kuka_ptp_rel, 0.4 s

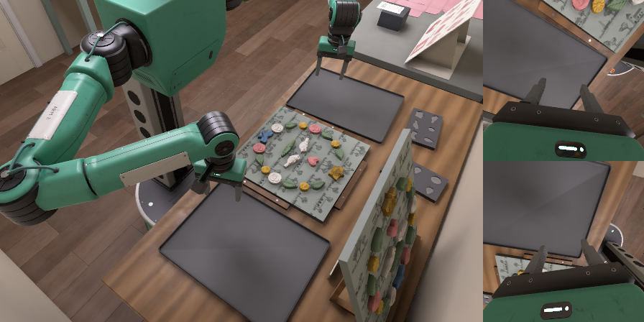R joints 84 65 -80 122 -90 95 -54, 476 -306 127, 0 0 -100, -93 -36 0, 70. L joints 100 63 -100 122 94 -87 -13, 480 294 127, 0 0 -100, -94 -33 0, 70. Torso joints 614. Base. Camera 779 -651 810, -37 52 -77, 82 58 0

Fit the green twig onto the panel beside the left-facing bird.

L: PTP_REL {A1 0.57, A2 2.50, A3 -0.59, A4 -0.28, A5 -0.26, A6 -0.12, A7 -1.59}
